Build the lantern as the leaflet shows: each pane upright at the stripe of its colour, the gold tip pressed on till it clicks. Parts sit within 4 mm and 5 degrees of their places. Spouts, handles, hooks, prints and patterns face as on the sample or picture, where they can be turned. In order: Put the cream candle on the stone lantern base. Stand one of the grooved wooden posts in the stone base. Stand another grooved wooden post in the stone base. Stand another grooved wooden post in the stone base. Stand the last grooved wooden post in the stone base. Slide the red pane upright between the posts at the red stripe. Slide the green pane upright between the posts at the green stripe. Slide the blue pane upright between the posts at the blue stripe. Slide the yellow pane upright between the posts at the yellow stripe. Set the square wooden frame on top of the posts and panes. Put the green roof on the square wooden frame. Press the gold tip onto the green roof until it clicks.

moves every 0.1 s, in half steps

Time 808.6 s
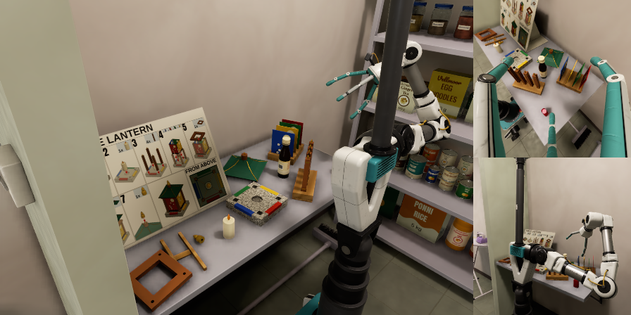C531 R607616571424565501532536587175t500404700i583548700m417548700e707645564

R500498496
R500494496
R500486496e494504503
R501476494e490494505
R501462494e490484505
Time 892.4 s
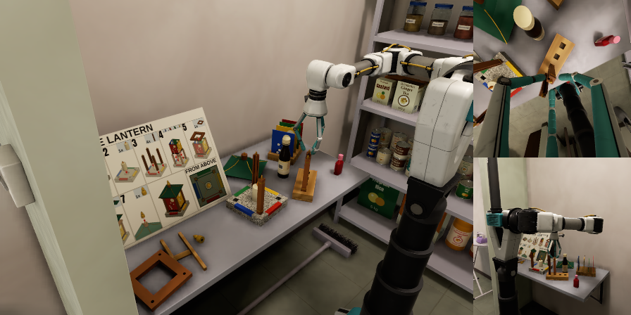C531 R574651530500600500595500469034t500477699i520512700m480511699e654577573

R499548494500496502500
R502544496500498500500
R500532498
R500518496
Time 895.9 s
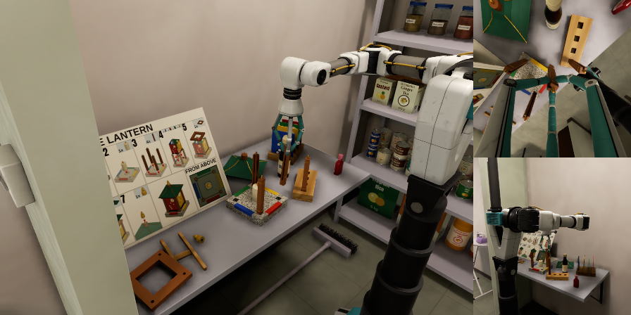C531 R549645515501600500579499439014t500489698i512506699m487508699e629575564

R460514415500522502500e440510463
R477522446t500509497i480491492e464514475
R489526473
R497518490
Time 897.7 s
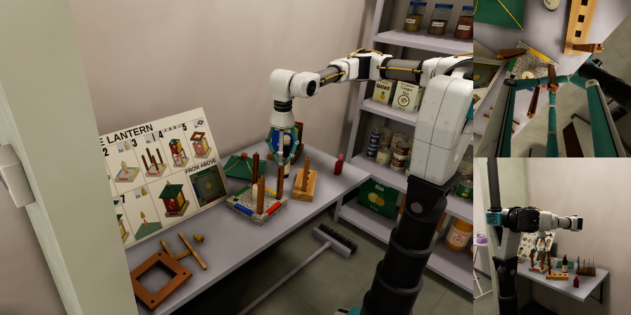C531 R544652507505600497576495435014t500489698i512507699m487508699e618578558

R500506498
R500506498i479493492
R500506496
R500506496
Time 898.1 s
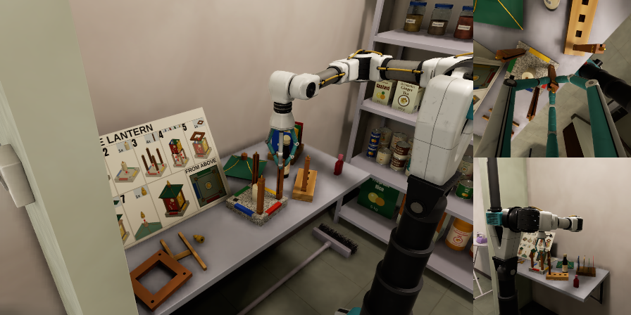C531 R544653507505600497576495435014t500489698i511507699m486508699e619579557

R502508496
R502510498
R500498498t501507498i480491492
hold
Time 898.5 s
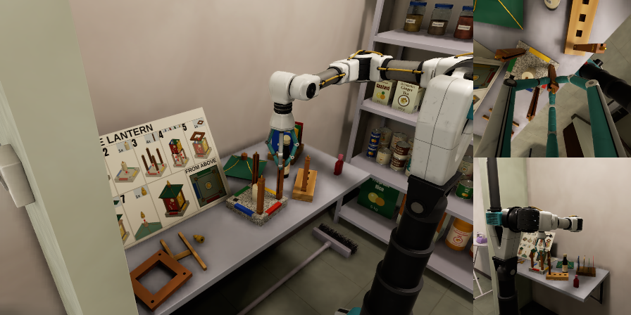C531 R544653507504600497576495435014t500489698i511508699m486508699e619579557

hold
hold
hold
hold
R502492496498498502500
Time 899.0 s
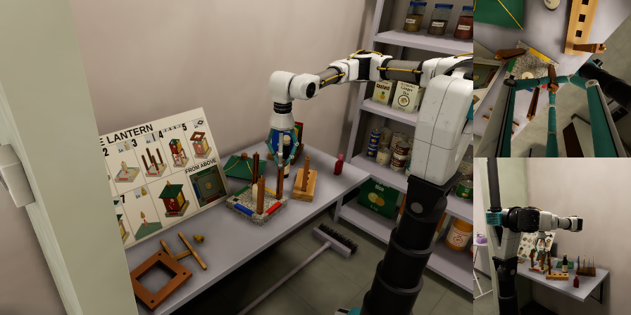C531 R544653507505600497576495435014t500489698i511507699m486508699e618579557

R502486496498496502500
hold
R500492496500498502500
Rm520494493
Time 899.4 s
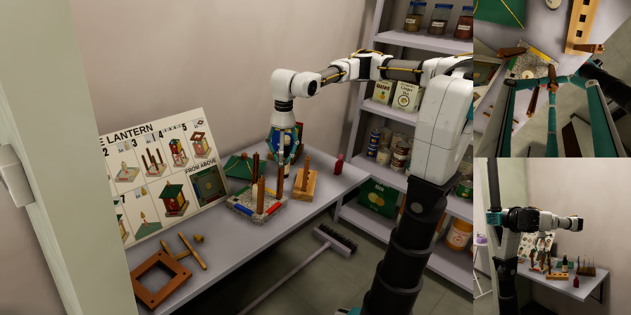C531 R544652507503600497577495437014t500489698i511507699m486508699e619579558

hold
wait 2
R500500496
R500504496
R500506496
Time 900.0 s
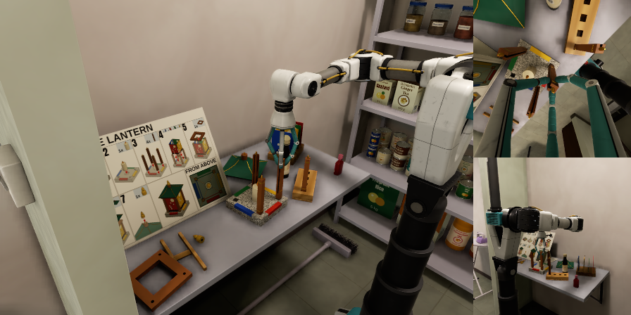C531 R544652507503600497577495437014t500489698i511507699m486508699e619579558

R500506498
R500506498
R500506498
R502508496
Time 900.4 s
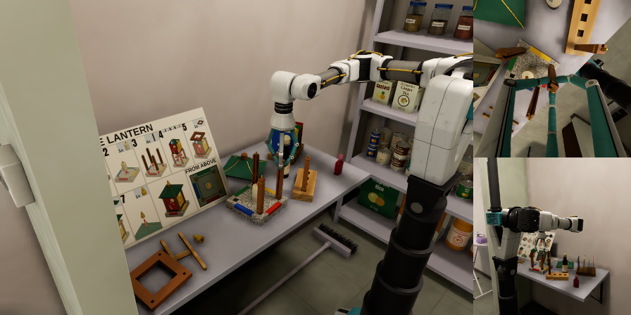C531 R544653507503600497577495437014t500489698i511507699m486508699e619580558

R500508496t501506498
R502508496
R500508498
R500498498
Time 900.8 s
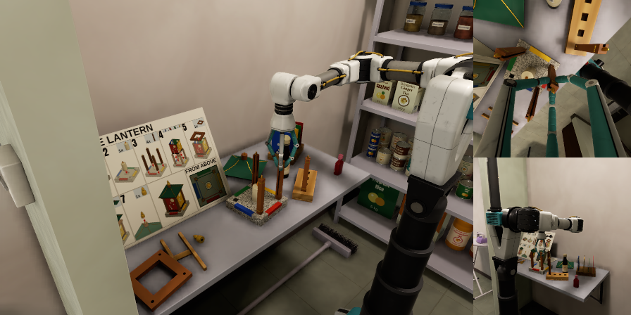C531 R544654507503600497577496437014t500489698i511507699m486508699e619580558

hold
hold
R500498496
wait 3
R500504496t501516494i466485483m532489486
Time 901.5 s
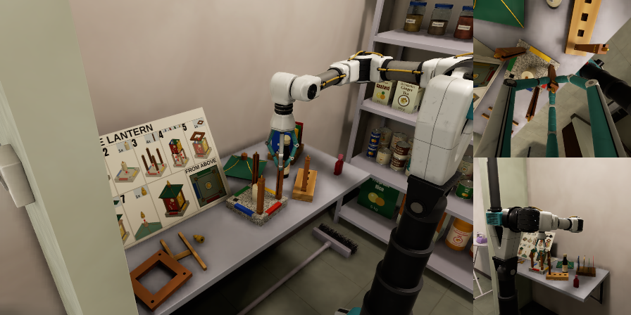C531 R544654507503600497577496437014t500489698i511507699m486508699e619580558

R500510496t501528487i453477471m545480475
R500516498t501530487i451476469m548479473
R502518498t501527488i450475469
R500520498t501522491i450477469m547483474
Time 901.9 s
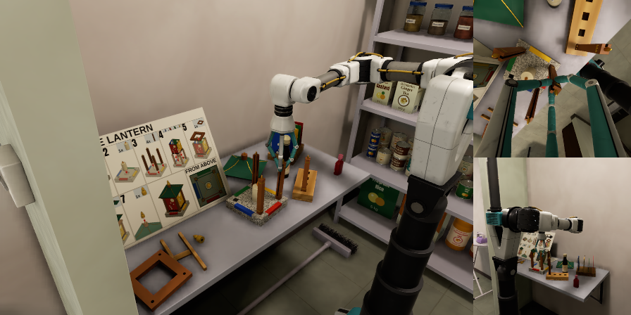C531 R544656507503600497577496437008t500495695i511506698m488506698e619581558

R500522498t501521491i451478471
R500524498500502500500t501521491
R502524498
R502526498t501520492m548483474
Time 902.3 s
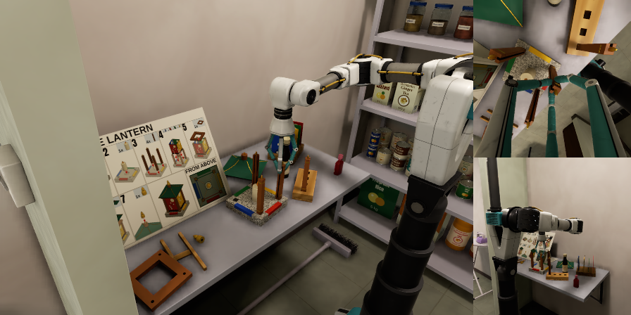C531 R544659507503600496577496436008t500495696i511506698m488506698e620583558

R504526498
R504528496t501520492i450479470m548484474
R504528496
Rt500527486i456475473m543477475
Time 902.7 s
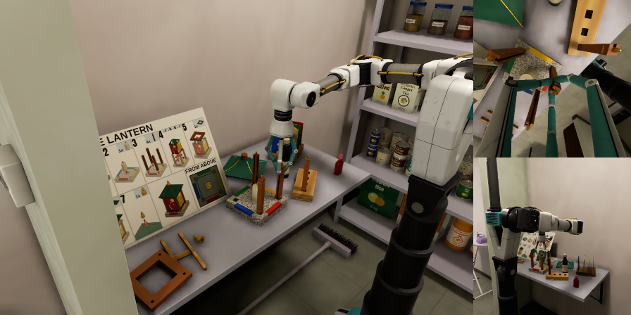C531 R543660507502600497577496436008t500495695i511505698m488506697e620584557

hold
hold
Rt500521490i460486477m538484478
Rt500508499i477497490m529487483
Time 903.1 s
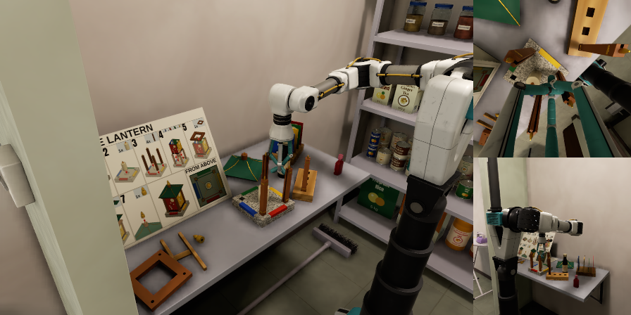C531 R544664507503600496577495436032t500522681i481479679m513491686e620585557

Rt500501504i487502499m519491490
Rt500468518i521522520m483511513
Rt500477514i512517514m491507508
Rt500486510i504513507m502501501
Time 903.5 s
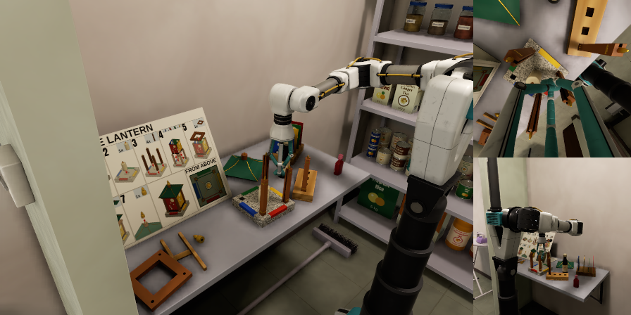C531 R544663507503600496577495436014t500515690i491484692m503494696e620585557

Rt500496503i492507498m515495493
Rt500485508i507515506m499504502
Rt500481509i511517507m494506503
Rt500482509i511517507m494506503
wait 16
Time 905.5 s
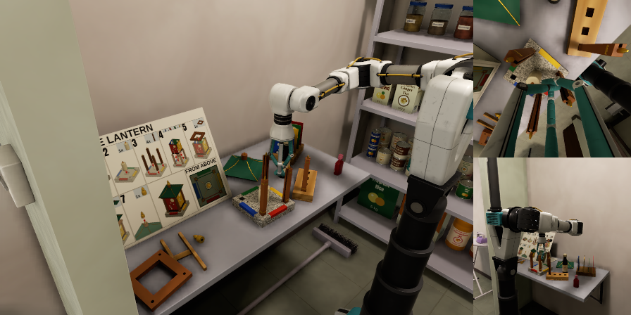C531 R544663507503600496577496436012t500515692i493485693m503495697e620585557

R500480498
R498460498
R496428500
R496408500
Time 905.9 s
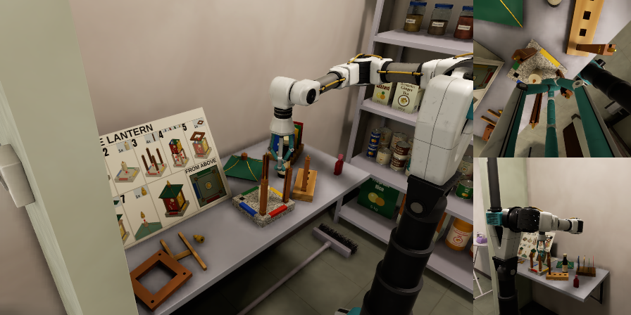C531 R544656507503600497577496436012t500515692i493485693m503495697e620583558

R496396500
R498400498
R500418498
R500440498
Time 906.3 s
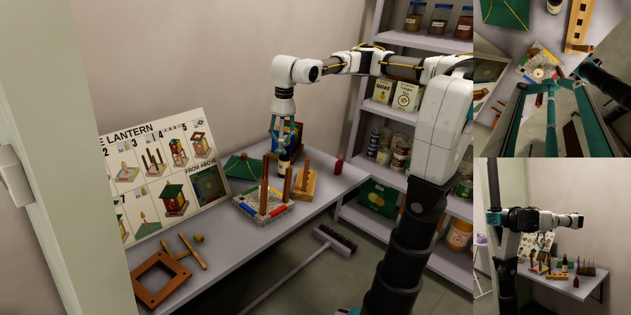C531 R543640508503600497577496436012t500515692i493485693m503495697e619574559

R500466496
hold
hold
hold
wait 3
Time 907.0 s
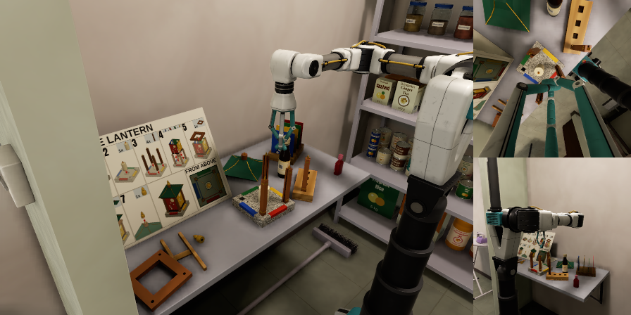C531 R543637508503600497577496436012t500515692i493485693m503495697e619572558

B498503500
B492512500
B484524500
R497498488 B476537500
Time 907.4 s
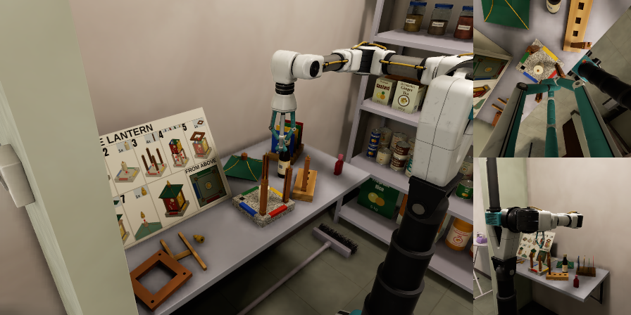C531 R543637504503600496577495436012t500515692i493485693m503495697e617572553

B470546500
B466552500
B465551500
B468546500
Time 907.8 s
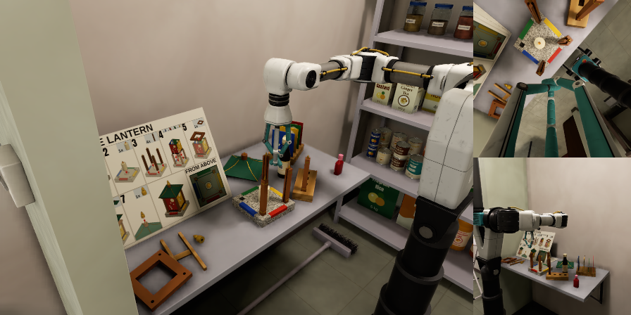C531 R535637478503600497577496436012t500515692i493485693m503495697e609572529

B473538500
B480527500
B489515500
hold
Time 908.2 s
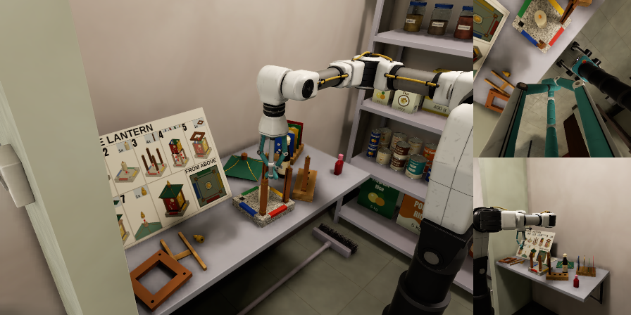C531 R531637463503600497577496436012t500515692i493485693m503495697e608572516

hold
hold
hold
hold
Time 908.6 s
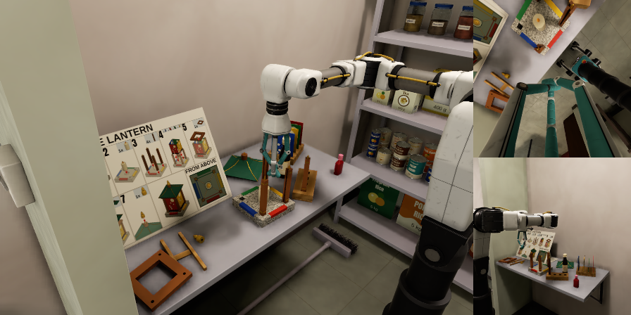C531 R533637466503600496577495436012t500515692i493485693m503495697e609572516

hold
hold
hold
hold
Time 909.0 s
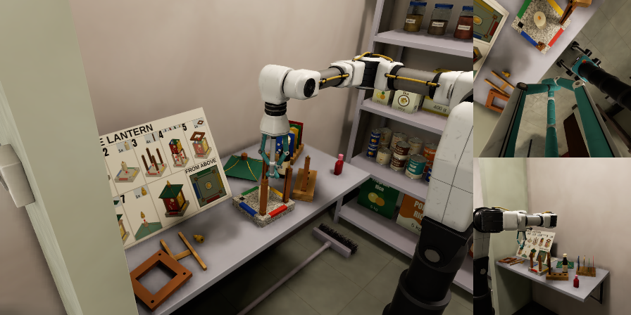C531 R532637464503600497577496436012t500515692i493485693m503495697e607572515

hold
hold
hold
R500498496
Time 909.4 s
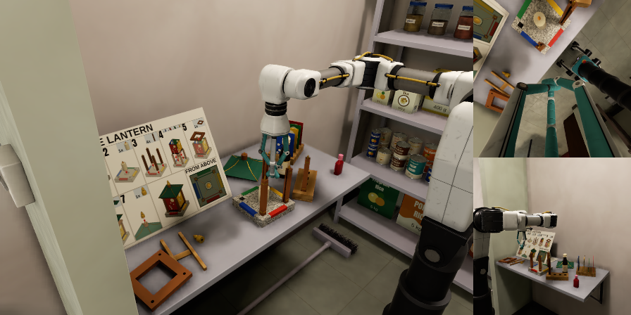C531 R532637465503600497577496436012t500515692i493485693m503495697e608572515

hold
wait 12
R503490508502498500500i510516507m495506502
R508482523504494502500t500476508i515519507m490509503
R514480543511484505500t500466508i524524507m481514503
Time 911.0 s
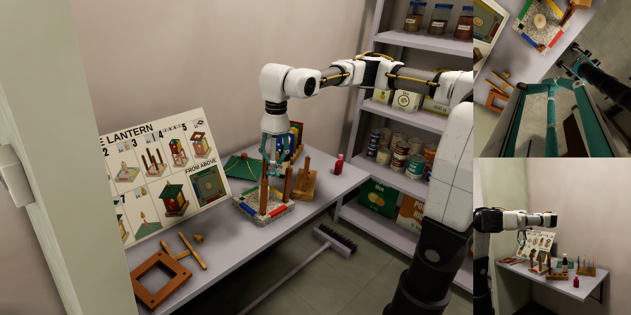C531 R532636466503600497578496437012t500515692i493485693m502495697e608571516

R521484554517474507500t500467507i530528507m475518503
R521488556523466508500t500467505i520522504m485514500
R521492554527462510500i508508500
R519494551527462510500t500493500
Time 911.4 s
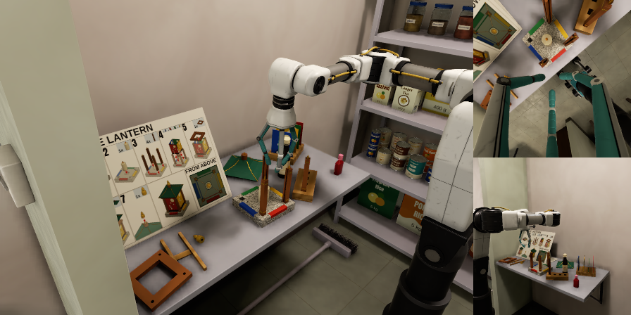C531 R536634477497600509587507452040t500474700i523512700m477513700e614568520

R519496549527462510500m499501500
R519496549525462510500
R519498549525460510500
R519498551525462510500
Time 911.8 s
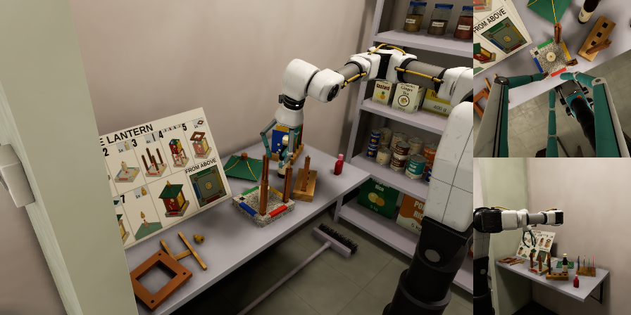C531 R538633487488597522595518475041t500473699i523513699m477514700e622567524

R517500551527462510500
R517500553527462510500
R517502551527462510500
R517502553525462510500
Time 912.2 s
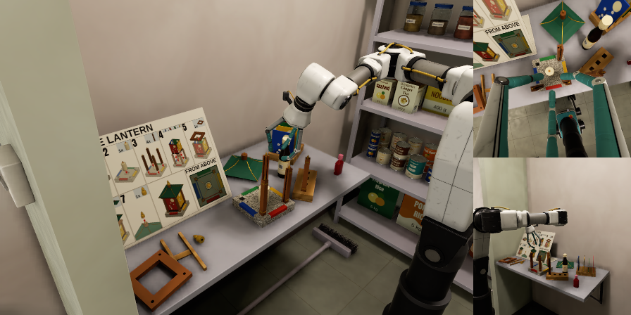C531 R540633497476591533597525501042t500473699i523513699m477514700e631566528

R517502553525462510500
R517502555525462510500
R517504555527462510500
R519506556527462510500
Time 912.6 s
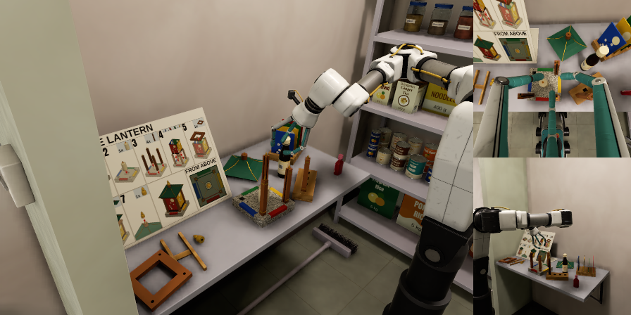C531 R543634508462584539592529527042t500473699i523513699m477514700e645567531

R521508556527460510500
R523508558525460510500
R527510558525460510500
R533512555525462510500
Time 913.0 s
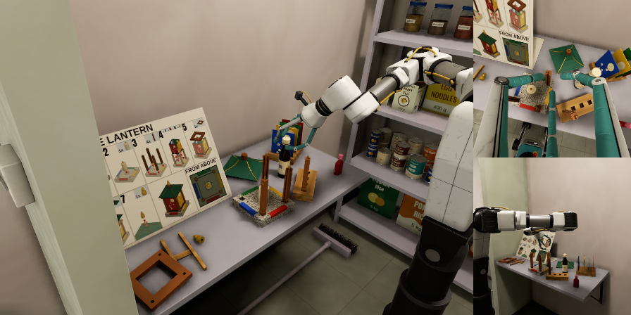C531 R545635518448575541581527552042t500473699i523513699m477514700e662570533

R539514553525462510500
R546516546525462512500
R552516537525462512500
R563520526527462510500e634508468
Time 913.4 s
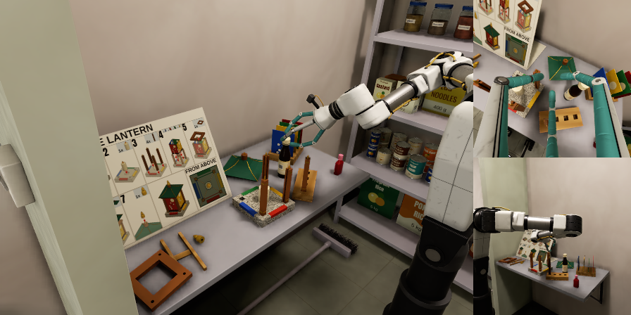C531 R552637527435566538565523573042t500473699i523513699m477514700e683574530

R568518514527462510500e625484464
R574520499525460510500e621480457
R577520485525460510500e622490449
R582522472525460510500e621506439
